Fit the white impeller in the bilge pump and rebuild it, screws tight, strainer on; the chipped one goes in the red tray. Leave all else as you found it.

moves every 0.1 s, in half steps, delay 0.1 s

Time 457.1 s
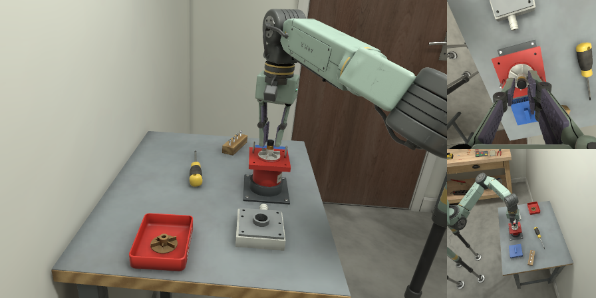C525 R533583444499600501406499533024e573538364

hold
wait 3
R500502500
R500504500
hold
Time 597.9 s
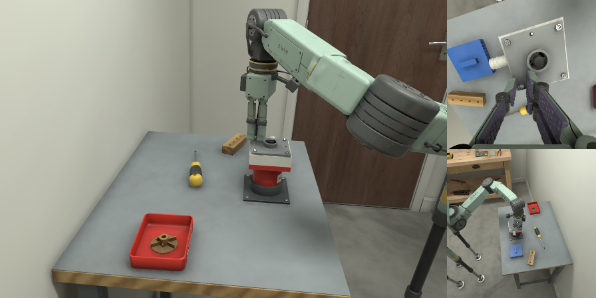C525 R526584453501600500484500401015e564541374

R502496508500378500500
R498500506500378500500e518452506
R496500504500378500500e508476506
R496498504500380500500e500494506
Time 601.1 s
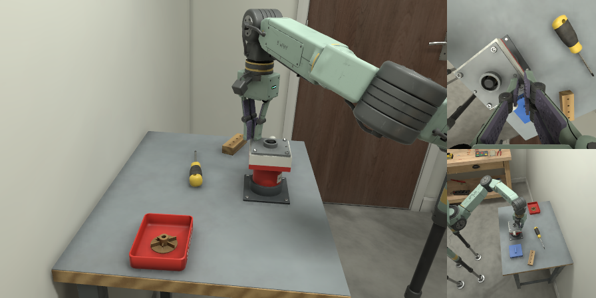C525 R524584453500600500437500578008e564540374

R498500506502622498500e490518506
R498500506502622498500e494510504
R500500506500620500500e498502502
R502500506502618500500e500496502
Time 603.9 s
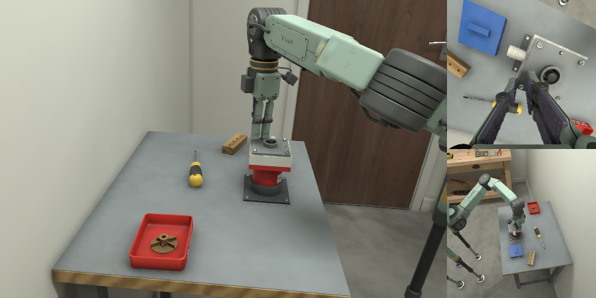C525 R526584454500600500539500408015e567534374

R496500506500378500500e494504506
R496500504500380500500
R494502502500382500500e496508502
R494502500500382500500e498502502
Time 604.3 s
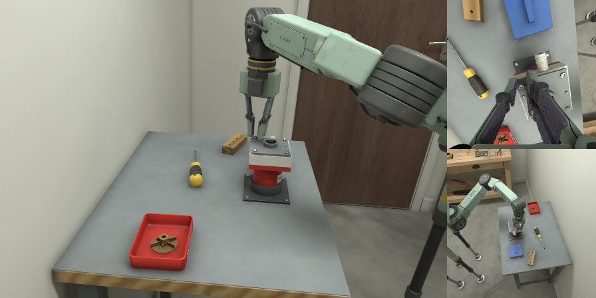C525 R525584455500600500599499484015e566534376

R494500500500382500500e496506502
R494498498500380500500e502496500
R494498498500378500500e498504500
R494498494498378500500e502496500
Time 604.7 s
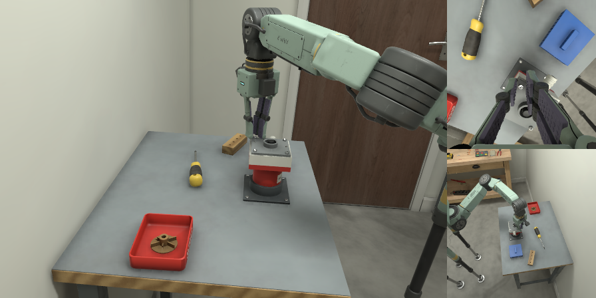C525 R524584455501600500575499566015e566534376

R496500494498380500500e500504498
R498500494498382500500e504498496
R500500494500380500500e500504496
R500500494500380502500e506496494
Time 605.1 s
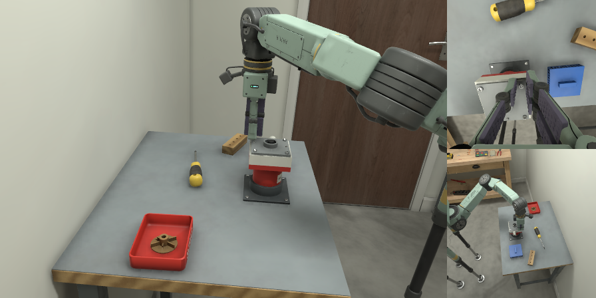C525 R523583454501600500497500600015e566534375

R502502494500378500500e502504494
R504500494498378500500e504496496
R504500494498380500500e500504496
R504500496500388500500
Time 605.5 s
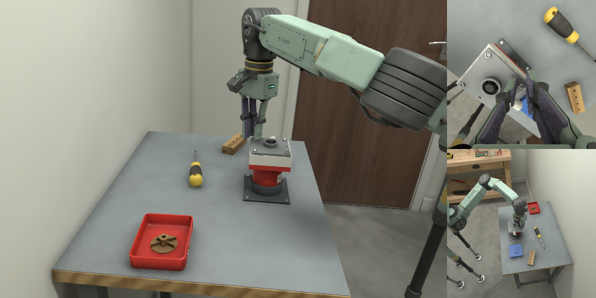C525 R524584453500600500427500568015e567534374

R502502498500430500500e506494496
R502504500500474500500
hold
R500502500500500500492
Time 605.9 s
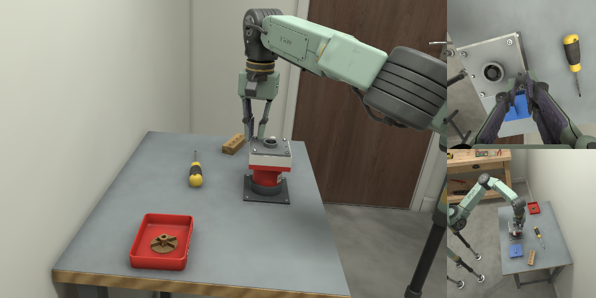C525 R524584452500600500405500532015e568533374

hold
hold
hold
hold
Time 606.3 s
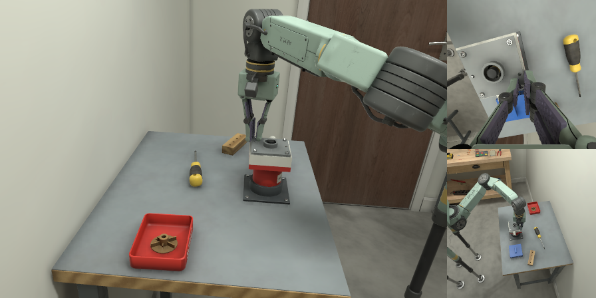C525 R524584452500600500405500532008e568533374

R500500500500500500497
hold
hold
R498500502500550500500
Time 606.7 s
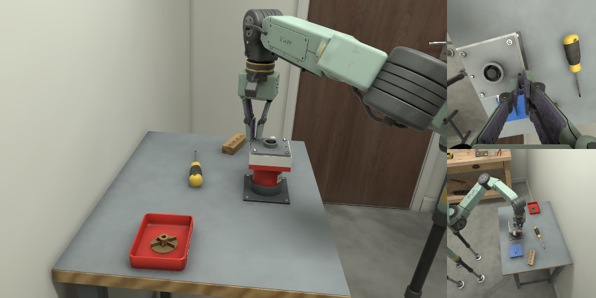C525 R524584452500600500405500532008e568533374

R496500504500598500500
R496500504500620500500
R496500506500622500500
R498500506500620498500
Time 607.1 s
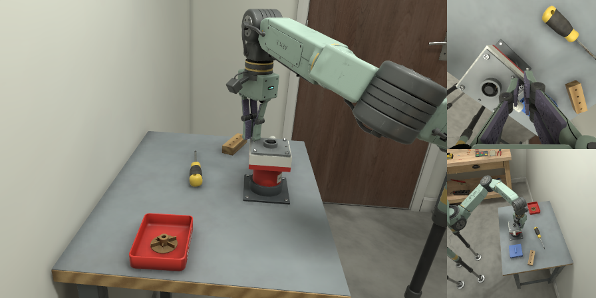C525 R523584453500600500446500584008e565538374

R498500506502622498500e490516506
R500500508502622500500
R502500508502622500500e498500504
R502500506500620500500e500494504
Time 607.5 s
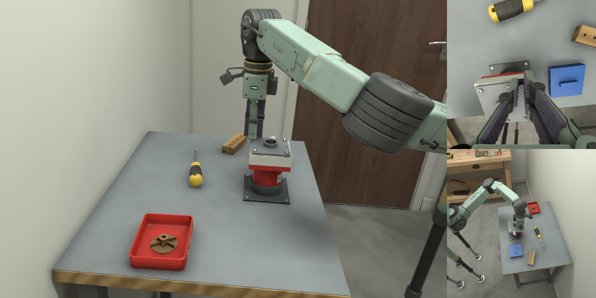C525 R523584454500600500543500590008e562543375

R504500506500620500500
R504500504502620500500e500500500
R506500504502618498500
R506500502502622500500e504494498
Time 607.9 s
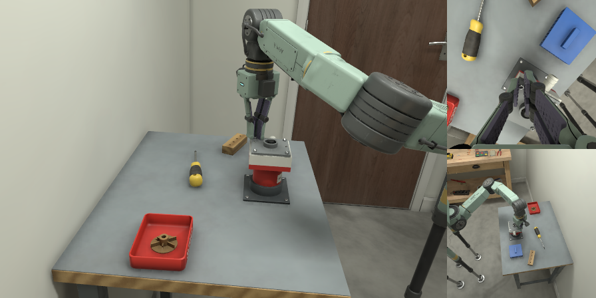C525 R524584455500600500594500535008e562543376

R506500500500622500500e502498498
R506500500500618500500e502498498
R506500498500618498500e502500496
R506500496502622498500e502504494
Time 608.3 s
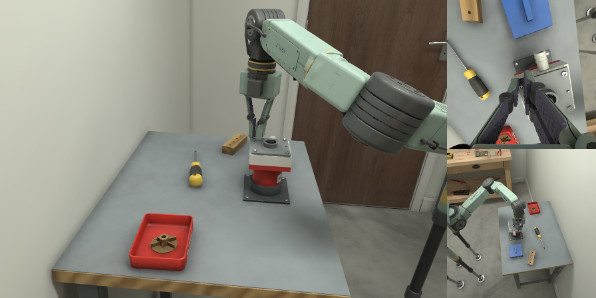C525 R526584455500600500580500440008e563542375

R504500496500622498500e504498494
R504500496500622500500
R502502494502620500500e506496494
R500502494502622498500
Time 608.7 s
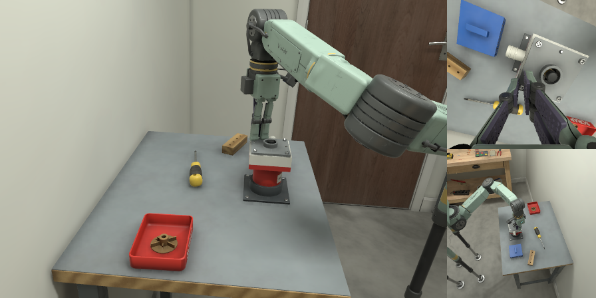C525 R526584454500600500515500401008e563543374

R498502494500612500507e500504498
R498502498500570500500
R500502500
hold
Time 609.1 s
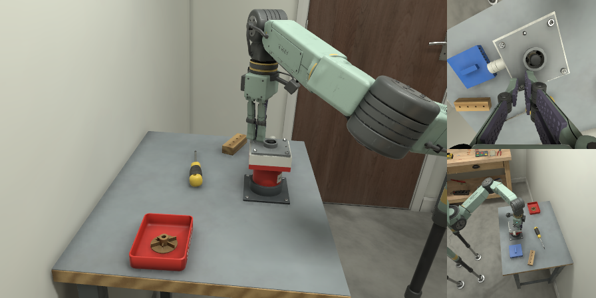C525 R526584453500600500452500412015e563544373

R500500500500492500500
R500498502500450500500e508476502
R500496504500406500500
R500494506498382500500
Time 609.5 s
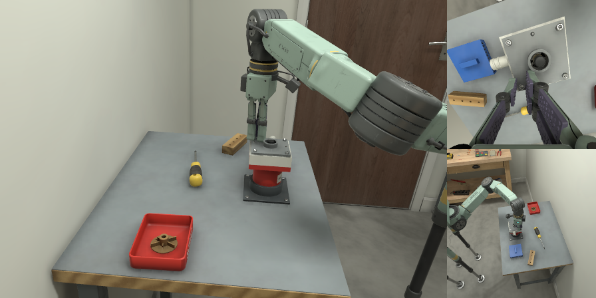C525 R526584453500600500474500403015e564542373

R500496506500380500500
R498500506500380500500e506480504
R496500504500378500500e502488504
R496500504500380500500e496500506
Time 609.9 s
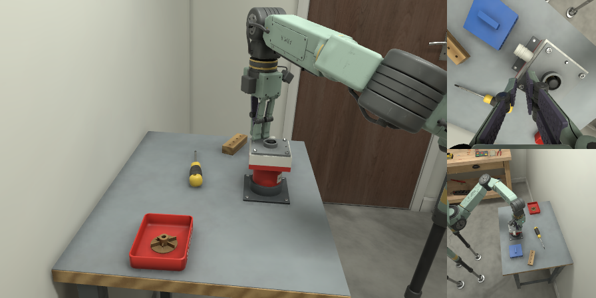C525 R526584455501600500567500426015e566534375

R496500504500380500500e500496504
R494502504500382500500e496504504
R494504502500380500500e498500504
R494502500500382500500e498504500
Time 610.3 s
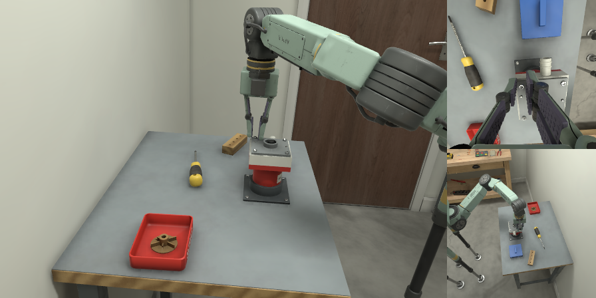C525 R525584456501600500600499505015e566534376

R494496496498378500500e502496500
R494496496498380500500e498502500
R494500496500382500500e502498498
R496502494500380502500e500504496
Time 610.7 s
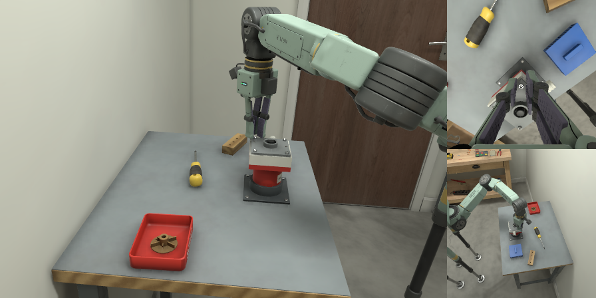C525 R523584455501600500558499581015e566534376

R498500492498380500500e504498496
R500500494500378500500e502502496
R500500494500382500500e504498496
R502500494498380500500e502504494
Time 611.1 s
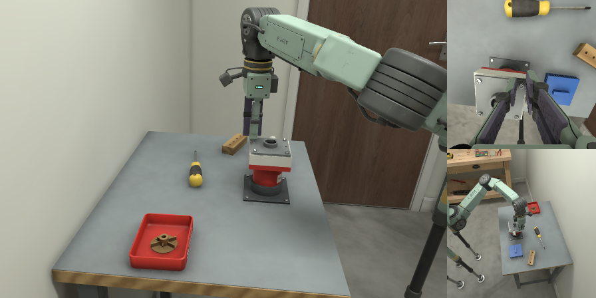C525 R523584454500600500485500599015e566534375

R504500494498380500500e504498496
R504500496500378500500e502502494
R504500496500390500500e504498496
R504502498500428500500
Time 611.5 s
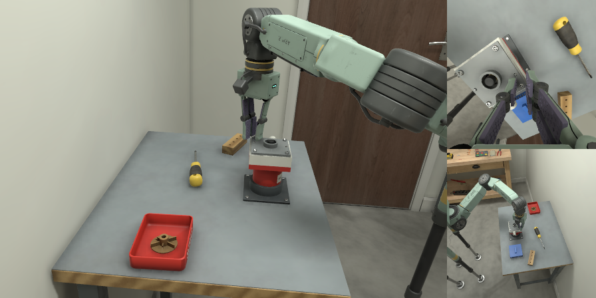C525 R524584452500600500410500543015e567534374

R502504500
R500502500500496500500
R500502500500500500493
hold
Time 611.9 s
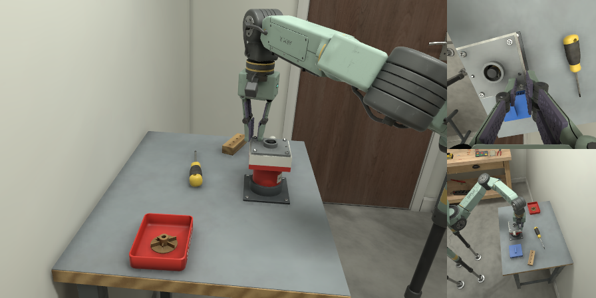C525 R524584452500600500405500532015e568533374

hold
hold
R500500500500500500497
hold
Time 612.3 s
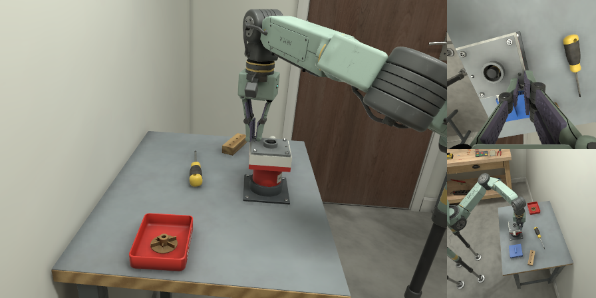C525 R524584452500600500405500532008e568533374

hold
R498500502500550500500
R496500504500600500500
R496500504500618500500e476544506
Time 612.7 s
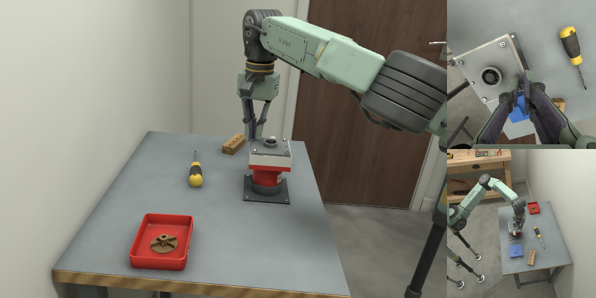C525 R524584453500600500422500563008e566536374

R496500506500618500500
R498500506502618500500
R498500506502620500500e494508504
R500500508500622500500
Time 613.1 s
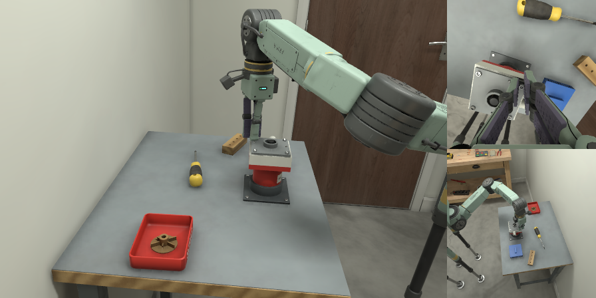C525 R523584454500600500499500600008e563543375

R502500508500622500500e500492504
R502500506502622498500e500498502
R504500506502618498500e498504502
R504500504502620500500e500500500
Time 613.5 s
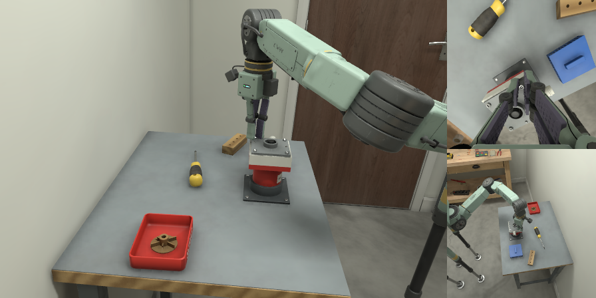C525 R524584455501600500577500564008e562543376

R506500504502620500500
R506500502500620500500e502496500
R506500502500620500500
R506500500502622500500e504496496
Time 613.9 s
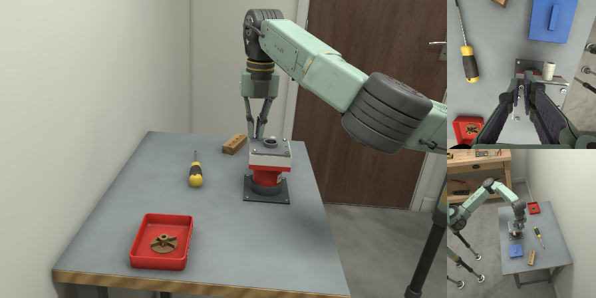C525 R525584455500600500598500479008e562543376

R506500498502618498500e504496496
R504500496500618500500e504496496
R504500496500620500500e504496496
R502500496500620500500
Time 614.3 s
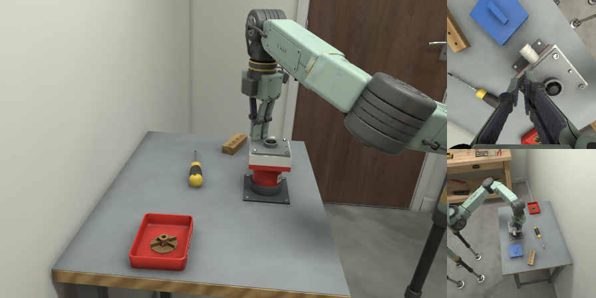C525 R526584454500600500547500411008e563542374

R500502494502620498500e504500494
R498502494502622498500
R498502494500614500507e506492496
R498502498500572500500e508482498
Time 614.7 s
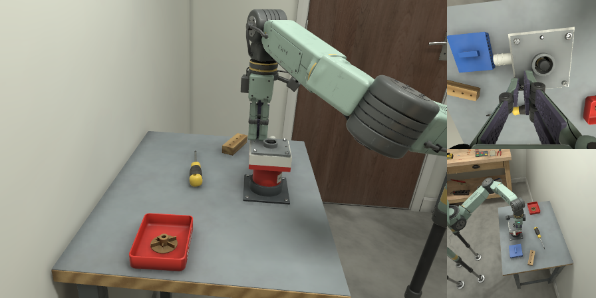C525 R526584453501600500462500407008e564543373

R498502500500526500500
hold
R500502500500492500500
R500498502500450500500
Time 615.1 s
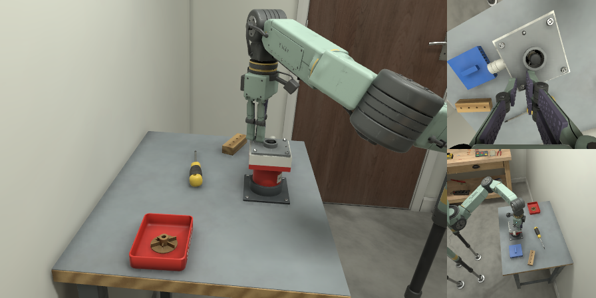C525 R526584453500600500453500412015e564541374

R502496504500406500500
R500496506500384500500
R500498506500378500500e508472506
R498498506500382500500e504486504
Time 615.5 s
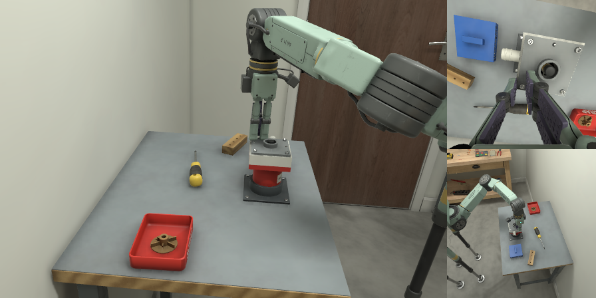C525 R526584454501600500529500404015e566534374

R496500506500380500500e498498506
R496500504498380500500e498498506
R496500504498380500500e496502504
R494502502500380500500e498500502
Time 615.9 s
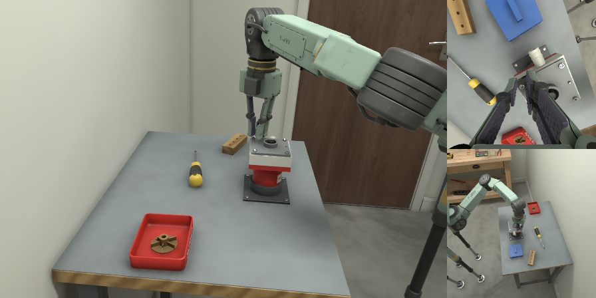C525 R525584455501600500588499452015e566534375

R492504500500380500500e498504500
R494500498500380500500e500498500
R494496500500380502500e498500502
R494496496498380502500e500498500
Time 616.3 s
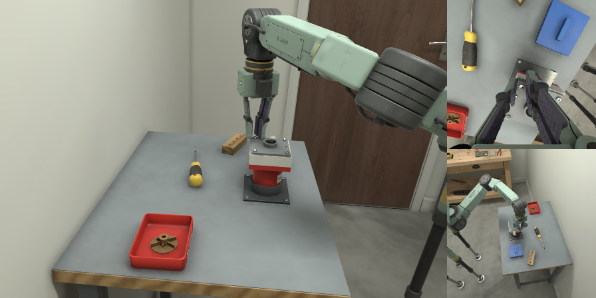C525 R524584455501600500593499537015e566534376

R496500496500378500500e500504498
R496500494500380500500e502500498
R498500494500380500500e502502496
R500500494500380500500e504498496
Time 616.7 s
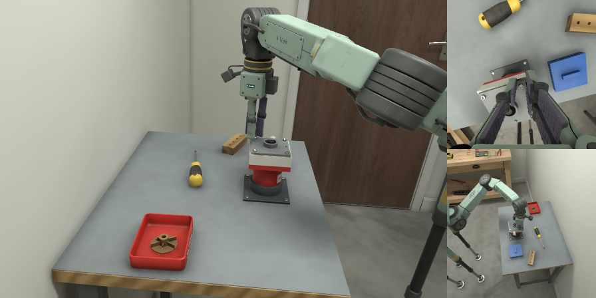C525 R523584454500600500519500598015e566534375

R500502494500378500500e502502496
R502500494498380500500e504498496
R504500494498382500500e502500496
R504500494500378500500e504498494
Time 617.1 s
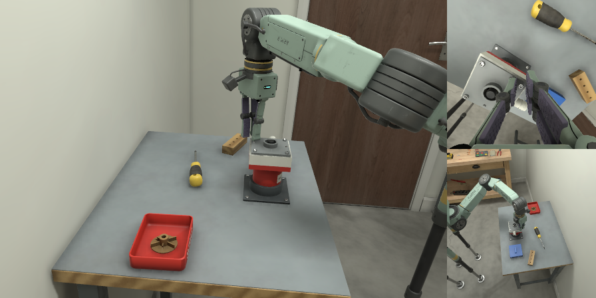C525 R524584453500600500435500576015e567534375

R504500496500388500500
R502502498500428500500
R502504500500472500500
hold
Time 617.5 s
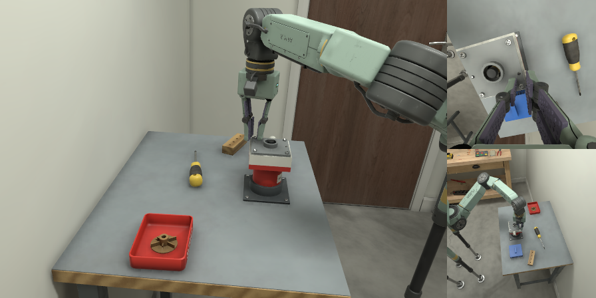C525 R524584452500600500405500532015e568531374

R500502500500500500493
hold
hold
R500500500500502500500
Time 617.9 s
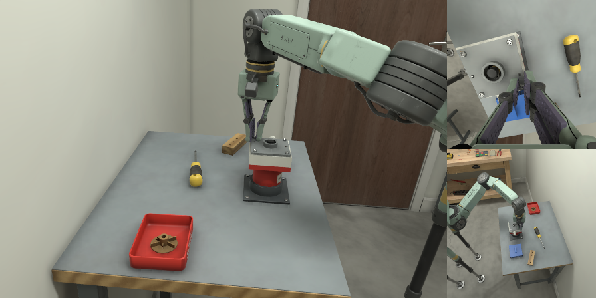C525 R524584452500600500405500531009e568531374

R500500500500502500497
hold
hold
hold
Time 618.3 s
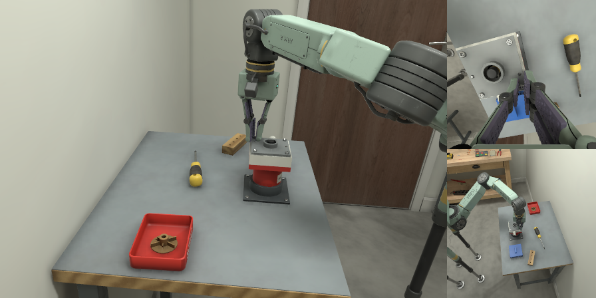C525 R524584452500600500405500532008e568531374

R496500502500548500500
R494500504500598500500
R494500506500620500500e476546504
R496500506502620500500
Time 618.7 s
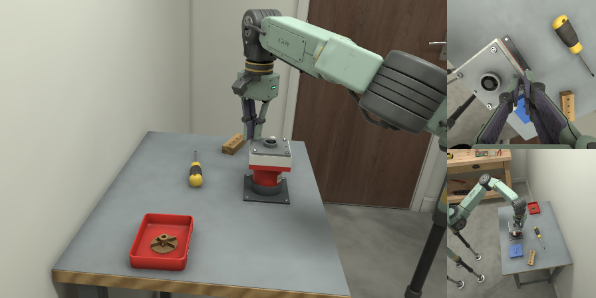C525 R524584453500600500430501571008e567534374

R496500506502620500500
R498500508502622500500
R498500508502620500500e494506506
R500500508502618500500
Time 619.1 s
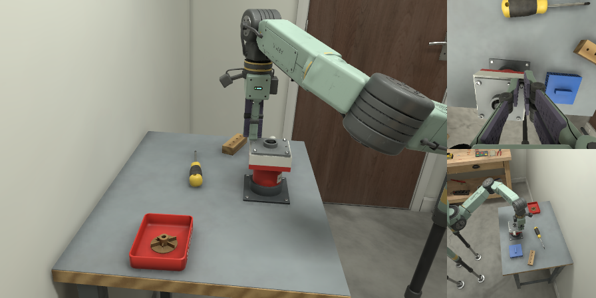C525 R523584454501600500511500599008e562543375

R502500508502618500500e500498502
R502500506502620500500e500498502
R504500506502618500500e500498500
R504500504502622500500e500498500
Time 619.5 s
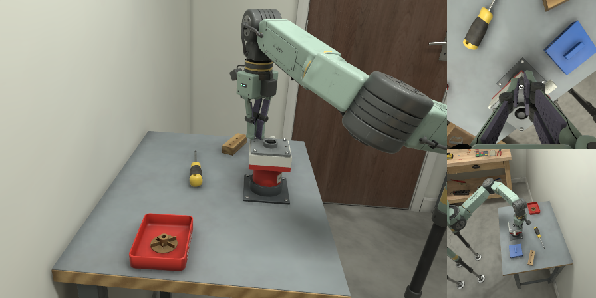C525 R524584455501600500584500555008e562542376

R506500504502622500500
R506500502502622500500e504496498
R506500500502622500500
R506500500500620500500e504494496
